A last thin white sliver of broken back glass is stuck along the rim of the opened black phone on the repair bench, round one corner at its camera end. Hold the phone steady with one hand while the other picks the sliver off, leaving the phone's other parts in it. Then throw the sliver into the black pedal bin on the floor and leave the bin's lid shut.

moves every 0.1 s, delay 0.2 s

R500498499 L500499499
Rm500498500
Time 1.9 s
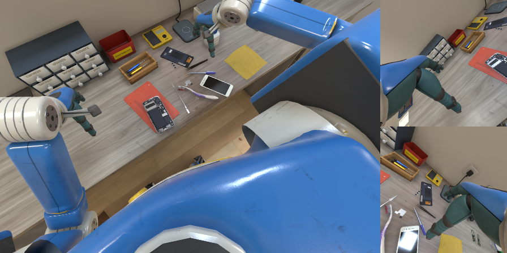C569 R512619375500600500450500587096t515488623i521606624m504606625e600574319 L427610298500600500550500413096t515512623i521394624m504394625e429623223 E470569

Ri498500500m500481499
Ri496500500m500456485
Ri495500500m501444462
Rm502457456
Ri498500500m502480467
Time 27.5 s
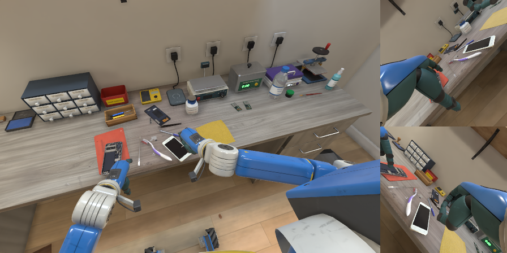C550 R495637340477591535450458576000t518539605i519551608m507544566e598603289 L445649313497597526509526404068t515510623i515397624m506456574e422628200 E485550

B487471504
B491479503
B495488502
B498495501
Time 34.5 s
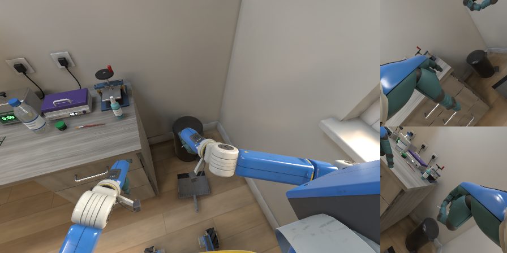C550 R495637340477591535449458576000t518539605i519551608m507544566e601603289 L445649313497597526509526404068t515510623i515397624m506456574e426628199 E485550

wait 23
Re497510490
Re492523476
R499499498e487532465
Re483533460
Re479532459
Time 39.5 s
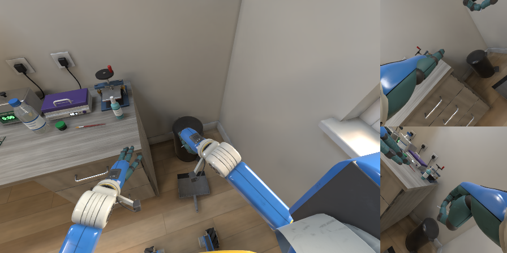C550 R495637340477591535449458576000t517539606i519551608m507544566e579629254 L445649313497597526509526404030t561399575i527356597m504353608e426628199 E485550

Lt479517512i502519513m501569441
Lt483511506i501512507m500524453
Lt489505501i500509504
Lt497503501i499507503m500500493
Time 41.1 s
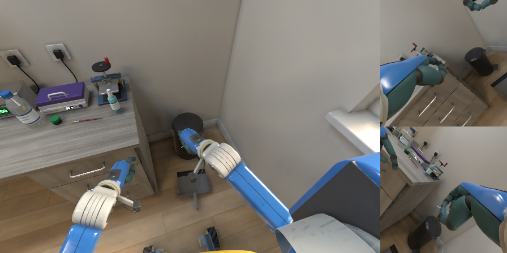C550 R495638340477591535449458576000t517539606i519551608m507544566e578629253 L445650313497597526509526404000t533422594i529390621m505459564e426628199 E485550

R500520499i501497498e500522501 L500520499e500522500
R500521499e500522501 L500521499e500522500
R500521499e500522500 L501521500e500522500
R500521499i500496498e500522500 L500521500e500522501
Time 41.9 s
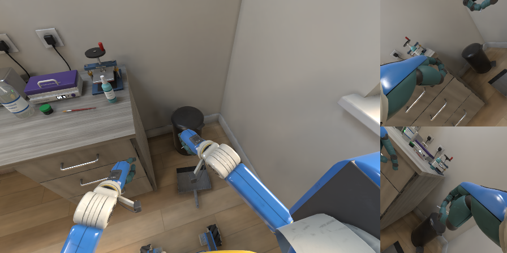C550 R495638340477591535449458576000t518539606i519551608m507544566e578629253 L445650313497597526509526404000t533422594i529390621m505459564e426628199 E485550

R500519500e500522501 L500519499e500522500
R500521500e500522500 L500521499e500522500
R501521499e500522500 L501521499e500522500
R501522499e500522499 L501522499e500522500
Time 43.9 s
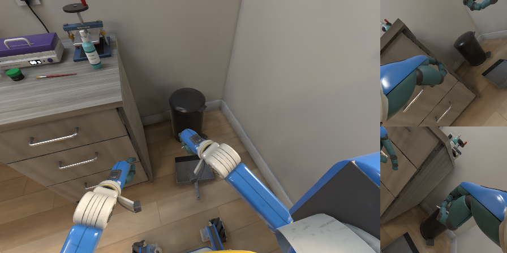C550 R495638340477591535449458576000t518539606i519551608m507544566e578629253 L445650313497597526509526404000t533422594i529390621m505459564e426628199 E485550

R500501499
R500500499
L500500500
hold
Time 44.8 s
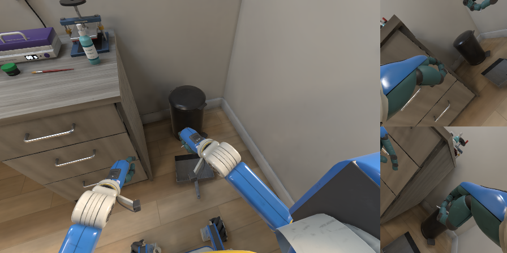C550 R495637340477591535449458576000t518539606i519551608m507544566e578629253 L445649313497597526509526404000t533422594i529390621m505459564e426628199 E485550

R500513499e500515500 L500513500e500515501
R500516499e500518500 L500516500e500519501
R500520500e500521500 L500520499e500521500
R500524499e500523499 L500524499e501522499
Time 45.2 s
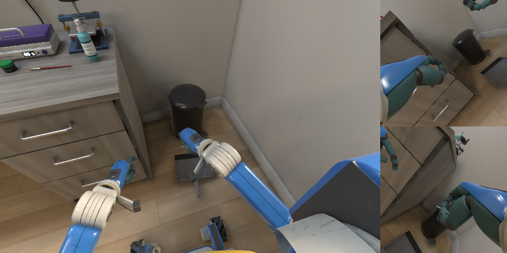C550 R495637340477591535449458576000t518539606i519551608m507544566e578628253 L445649313497597526509526404000t533422594i529390621m505459564e426627199 E485550

R500526499e500522498 L500526499e501522499
R500525499e500522498 L501525500e501522499
R500522500e500522500 L501522500e500522500
R500520500e500522500 L500520500e500522500
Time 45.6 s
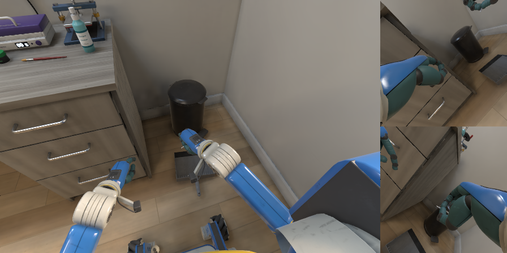C550 R495638340477591535449458576000t518539606i519551608m507544566e578629253 L445650313497597526509526404000t533422594i529390621m505459564e426628199 E485550

R500520500e500522500 L500520499e500522500
R500521499e500522500 L500521499e500522499
R500520499e500522500 L500520499e500522500
R500521499e500522500 L500521500e500522500
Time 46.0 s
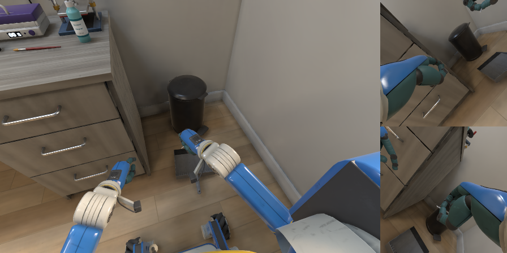C550 R495638340477591535449458576000t518539606i519551608m507544566e578628253 L445650313497597526509526404000t533422594i529390621m505459564e426627199 E485550

R500520500e500522500 L500521500e500522500
R500520500e500522500 L500520500e500522500
R500521500e500522500 L500521499e500522500
R500520499e500522500 L500520499e500522500
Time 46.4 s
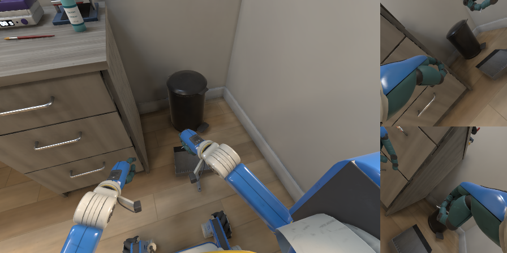C550 R495638340477591535449458576000t518539606i519551608m507544566e578628253 L445651313497597526509526404000t533422594i529390621m505459564e426627199 E485550

R500520499e500522500 L500520499e500522500
R501519499e500522500 L500520500e500522501
R501521500e500522500 L500521500e500522500
R500521500e500522500 L501521500e500522500
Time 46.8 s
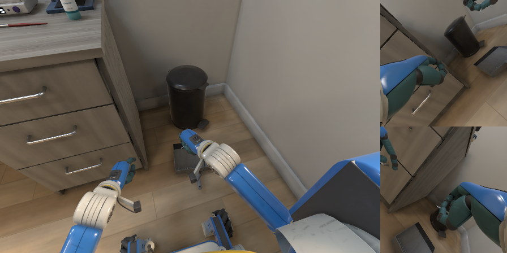C550 R495638340477591535449458576000t518539606i519551608m507544566e578628253 L445650313497597526509526404000t533422594i529390621m505459564e426627199 E485550

R500520500e500522501 L501520499e500522500
R500520499e500522500 L500520500e500522500
R500521499e500522500 L500521500e500522500
R500522500e500522500 L500522500e500522500
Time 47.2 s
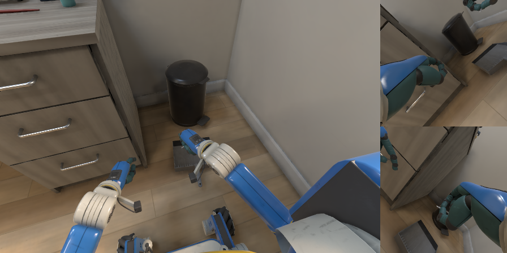C550 R495638340477591535449458576000t518539606i519551608m507544566e578628253 L445650313497597526509526404000t533422594i529390621m505459564e426627199 E485550

R500521500e500522500 L500521499e500522500
R500520500e500522500 L500520499e500522500
R500520499e500522500 L500520500e500522500
R500521499e500522500 L500521500e500522500
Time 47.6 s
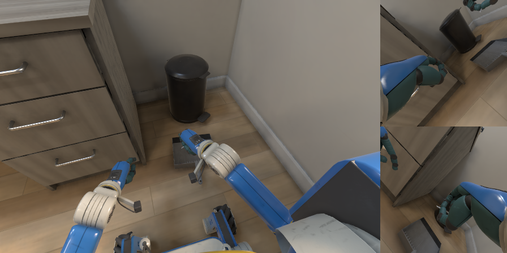C550 R495638340477591535449458576000t518539606i519551608m507544566e578628253 L445651313497597526509526404000t533422594i529390621m505459564e426627199 E485550

R500520500e500522500 L500520500e500522500
R500520500e500522501 L500520499e500522500
R500520500e500522500 L500521500e500522500
R500520499e500522500 L500520500e500522500
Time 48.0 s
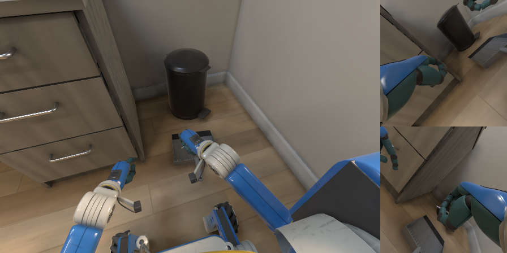C550 R495638340477591535449458576000t518539606i519551608m507544566e578628253 L445650313497597526509526404000t533422594i529390621m505459564e426627199 E485550

R500517500e500522501 L500517500e499522501
R500513500e500521503 L500513500e499521502
R500508500e500514502 L500508500e499515502
R501504499e500507500 L500504500e500507501
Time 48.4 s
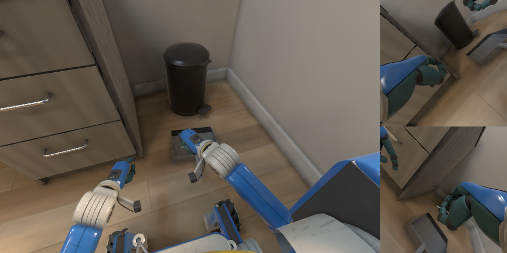C550 R495637340477591535450458576000t518539606i519551608m507544566e578628253 L445650313497597526509526404000t533422594i529390621m505459564e426627199 E485550

hold
R500500500
hold
hold
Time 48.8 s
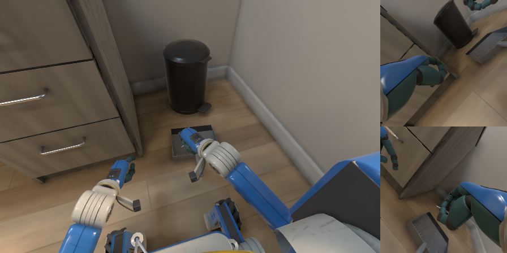C550 R495636340477591535449458576000t518539606i519551608m507544566e578629253 L445648313497597526509526404000t533422594i529390621m505459564e426628200 E485550

L500499499
hold
Le491498502
Le485496504
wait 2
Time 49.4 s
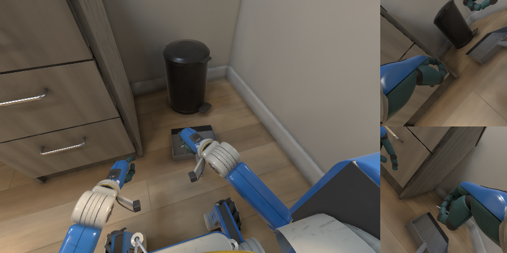C550 R495637340477591535449458576000t518539606i519551608m507544566e578629254 L445649313497597526509526404000t533422594i529390621m505459564e425628200 E485550

hold
B502499499
B509494497
B519487494
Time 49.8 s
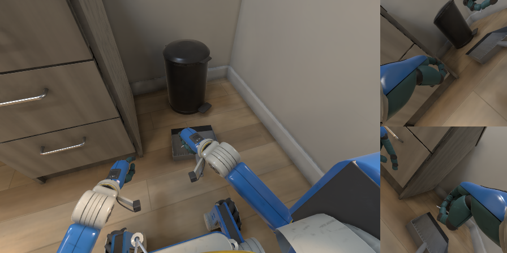C550 R495637340477591535449458576000t518539606i519551608m507544566e578629253 L445649313497597526509526404000t533422594i529390621m505459564e422627200 E485550

R501500500 B530480492
B539474489
B547469486
B552466484
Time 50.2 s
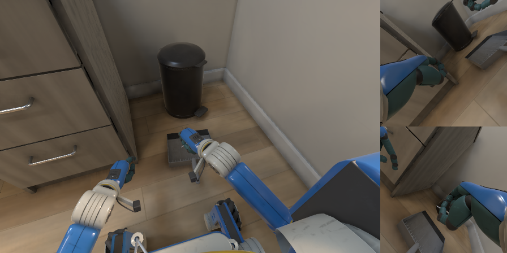C550 R495636340477591535449458575000t518539606i519551608m507544566e578629252 L445649313497596526509526404000t533422594i529390621m505459564e422627198 E485550

B554464484
B553465484
B551466485
B547469486
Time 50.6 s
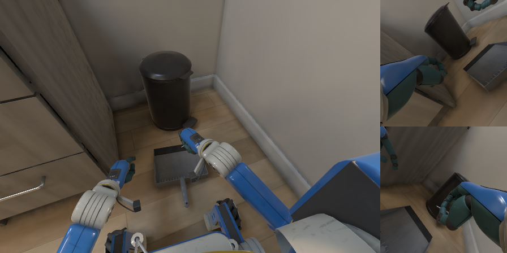C550 R495637340477591535449458576000t518539606i519551608m507544566e577629250 L445649313497597526509526404000t533422594i529390621m505459564e421627197 E485550

B540474488
B532479490
B522486493
B510493497
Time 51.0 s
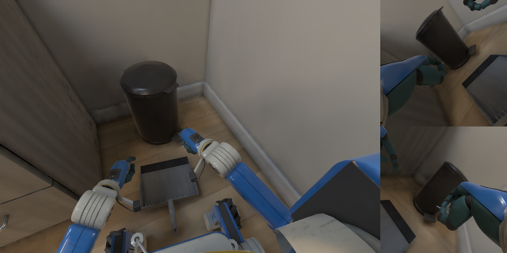C550 R495637340477591535450458576000t518539606i519551608m507544566e577629251 L445649313497597526509526404000t533422594i529390621m505459564e421627198 E485550

hold
hold
hold
hold
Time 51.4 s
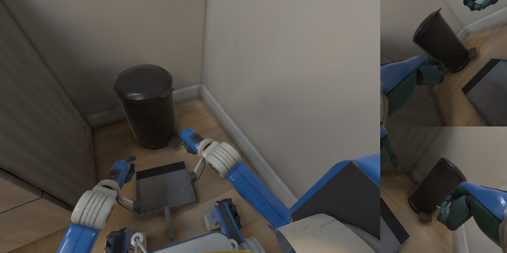C550 R495637340477591535449458575000t518539606i519551608m507544566e578629253 L445649313497597526509526404000t533422594i529390621m505459564e422627200 E485550

R499488504500499500500 L513507514498500500500e501504521
R499477509501498500500 L527515528496499499500e496506544
R498471512501498501500 L534519537495499499500e496505558
R498471512501498501500 L533520536495499500500e501503556
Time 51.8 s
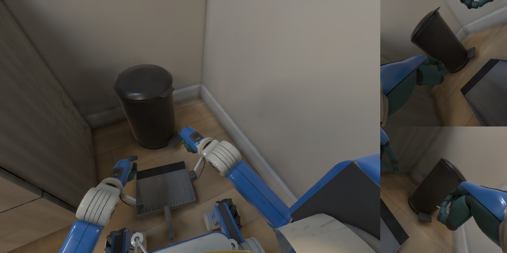C550 R495634341477591535449458575000t518539606i519551608m507544566e578629254 L448651317498597524510524403000t533422594i529390621m505459564e422628202 E485550

R498471511501498501500 L533519536495499500500e504499556
R499471511501498500500 L534519535494499499500e504496556
R498471511500498500500 L533519536495499499500e509493555
R498472512500498501500 L533520535495500499500e515492551
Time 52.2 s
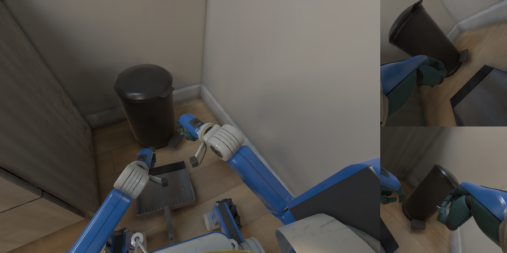C550 R494623345475590535447457573000t518539606i519551608m507544566e578627264 L462660331497599517511517402000t533422594i529390621m505459564e422629225 E485550

R498471512501498501500 L533520537495500499500e516488553
R499472511501498501500 L529520538494499499500e518484552
R498471511501498500500 L524521540496499499500e523483547
R498471512501498500500 L517523541498499499500
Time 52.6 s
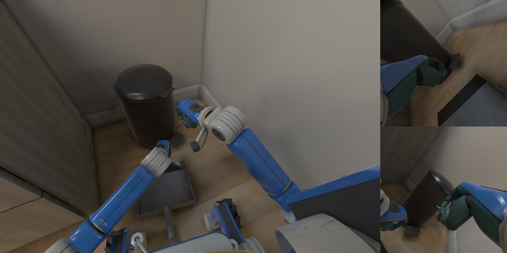C550 R493612350473590535446456571000t518539606i519551608m507544566e576625275 L475668346498600509512509401000t533422594i529390621m505459564e427625247 E485550

R498471512501498501500 L508524543499500499500
R498473511501498501500 L500523542
R499482506 L497514527
L498505510
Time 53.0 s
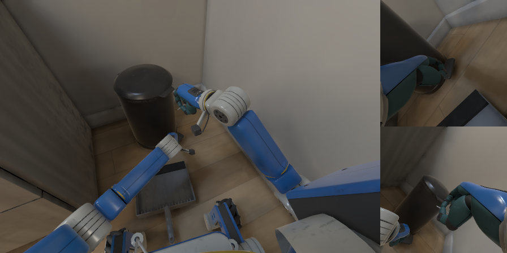C550 R492601355471589535444455569000t518539606i519551608m507544566e574621285 L481678362499600504514504401000t533422594i529390621m505459564e437619265 E485550

R500498500
hold
hold
hold
hold
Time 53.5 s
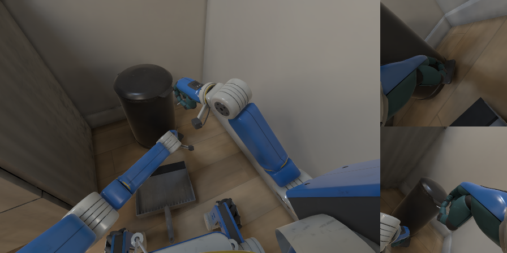C550 R492598356471589535443454569000t518539606i519551608m507544566e574619289 L480681367499600505513505401000t533422594i529390621m505459564e441615270 E485550

L499499501
hold
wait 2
L500505500
L501513500
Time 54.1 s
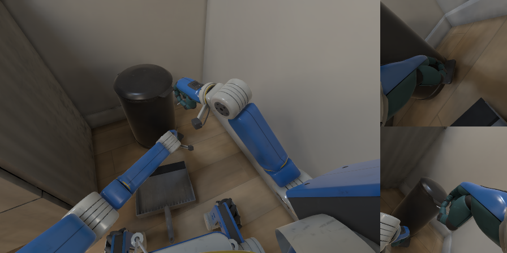C550 R492598356471589535443454569000t518539606i519551608m507544566e574619289 L480681367499600505513505401000t533422594i529390621m505459564e441615270 E485550

L501518499
L501517499e505497505
L500517497e502495506
L500517496e503496505
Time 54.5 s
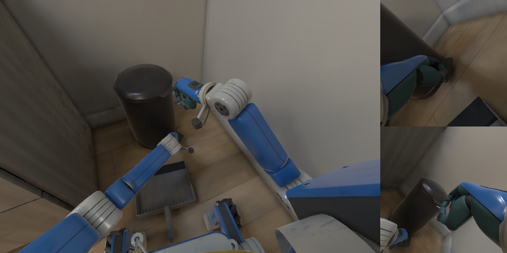C550 R492598356471589535443454569000t518539606i519551608m507544566e574619289 L480687367499600505513505401000t533422594i529390621m505459564e443615271 E485550

L498523494e506496505
L498526493i502503501e508495507
L497525493i503505502e509493509
L497522494i503505502e510493509
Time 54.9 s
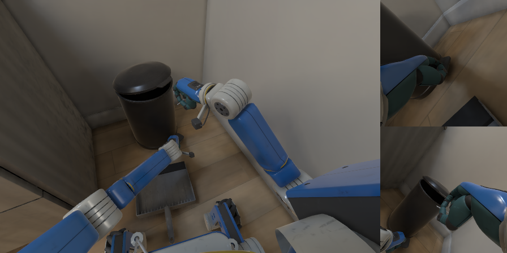C550 R492598357471589535443454569000t518539606i519551608m507544566e574619290 L481692367500599510513510401000t533422594i527385619m505459564e443614273 E485550

L497517495i503510504
Li503512505
Li502513506
Li502514506
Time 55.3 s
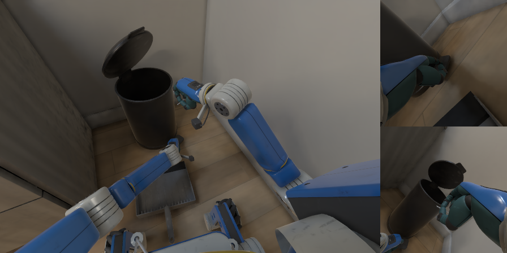C550 R492598357471589535443454569000t518539606i519551608m507544566e574619290 L481696367500599510513510401000t533422594i529382618m505459564e444613274 E485550

hold
R498499501 Li501514505
R488499514 Li500516505
R475499530
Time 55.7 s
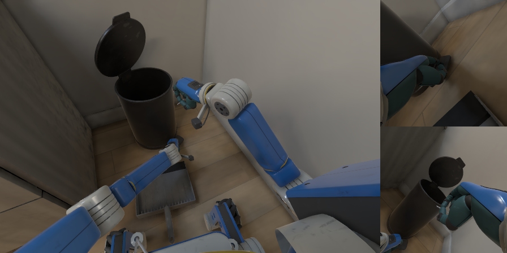C550 R492598357471589535443454569000t518539606i519551608m507544566e573619290 L480696366499600509514509401000t533422594i530384619m505459564e445612274 E485550

R467499540
R466500541 Li499516505
R466500541 Li499516505
R466500541 Li499517505
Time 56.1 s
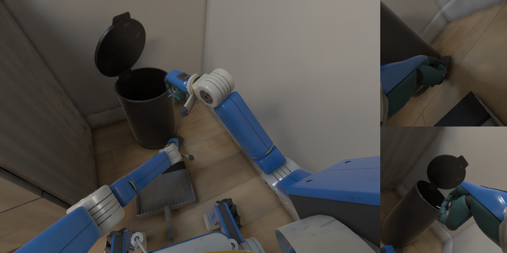C550 R482598368471589535443455569000t518539606i519551608m507544566e566616297 L480696367499600509514508401000t533422594i530386619m505459564e445612274 E485550

R466503541
R467508540 Li499517506
R470517536 Li499517506
R475525531 Li498518506
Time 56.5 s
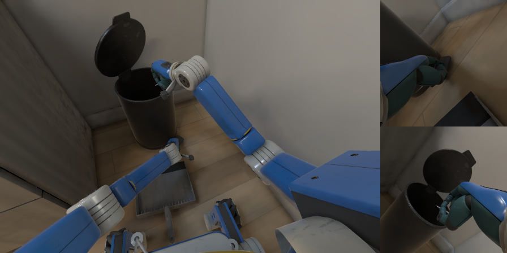C550 R469599385471589535443455569000t518539606i519551608m507544566e554610307 L480696367500600509513509401000t533422594i530387620m505459564e445612274 E485550

R481527523 Li498519505
R486523517 Li498518505
R492513509
R497505504 Li498519505
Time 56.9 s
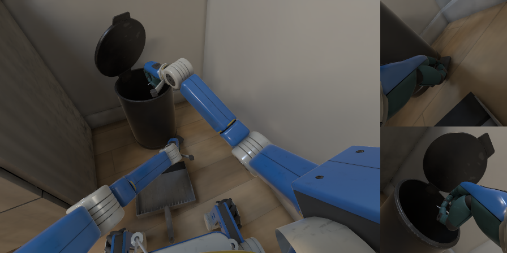C550 R459608396471589535443455569000t518539606i519551608m507544566e545605311 L481696367500600509513509401000t533422594i529388621m505459564e445612274 E485550

hold
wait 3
R500501500 Li498519504
hold
Li498519504
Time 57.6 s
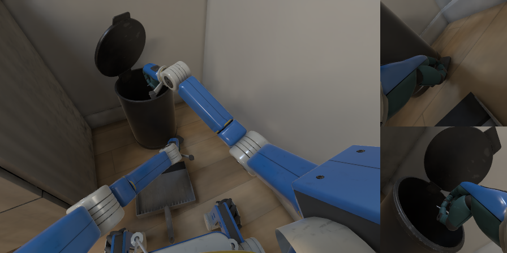C550 R458610398471589535443454569000t518539606i519551608m507544566e543605311 L481695367500600509513509401000t533422594i529389621m505459564e445612274 E485550

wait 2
Rt500502499i500498498 Li498517504
Rt500501500i500499500
Rt500498500i500502500
Rt500495500i499504500
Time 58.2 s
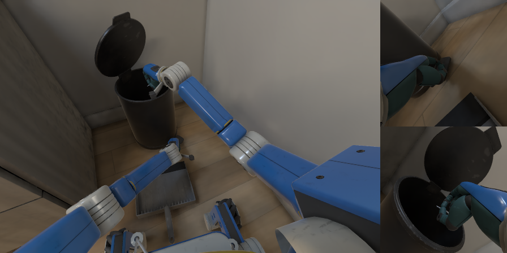C550 R458610398471589535443454569000t517539606i519551608m507544566e543605311 L481695367500600509513509401000t533422594i529393622m505459564e445612274 E485550

Rt499488500i498515500m500500502 Li498516504
Rt500487500i498518500m500501504 Li498515504
hold
Rt500495500i499507499m499500505 Li499513504
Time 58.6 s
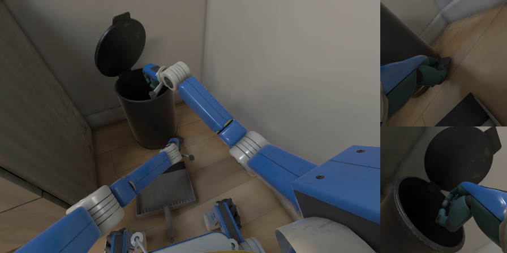C550 R458610398471589535443454569005t517531606i518560608m507544567e543605311 L481695367500600509513509401000t533422594i528393622m505459564e445612274 E485550

Rm499499505 Li499513503
Li499512503
hold
Li499511503
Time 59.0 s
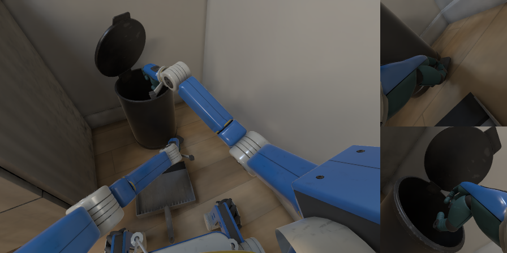C550 R458610398471589535443454569018t517524606i517570608m506544573e543605311 L481695367500600509513509401000t533422594i528393622m505459564e445612274 E485550

hold
Li499510503
hold
R501499499t499495500i499505500 Li499510502
R508487491t498490503i498510503 Li499509502
R516473480t498490503
R524469471 Li500509503
R528475467
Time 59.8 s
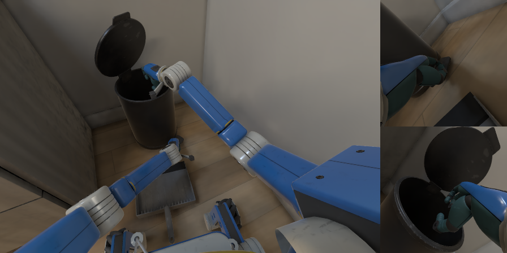C550 R459609396471589535443454569024t516520607i516575608m506544574e545605311 L481695367500600509513509401000t533422594i528392622m505459564e445613274 E485550

R531485463 Li500509503
R532492460 Li500508503
R534498460
R533500460 Li500508502
